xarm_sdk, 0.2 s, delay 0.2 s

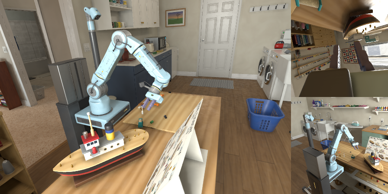R 476 -105 992, -31 -70 -64, 91 -42 1, 32. Base. Camera 840 -836 1390, -40 83 -39, 91 41 -6
arm.set_servo_cartesian([476.3, -104.6, 992.3, 178.9, 50.0, 64.3])
arm.set_gripper_position(373)
base.move(0.0, 0.0, 0.0)

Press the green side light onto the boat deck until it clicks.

arm.set_servo_cartesian([480.4, -35.5, 926.2, 179.4, 46.7, 71.4])
base.move(0.0, -0.1, 0.0)
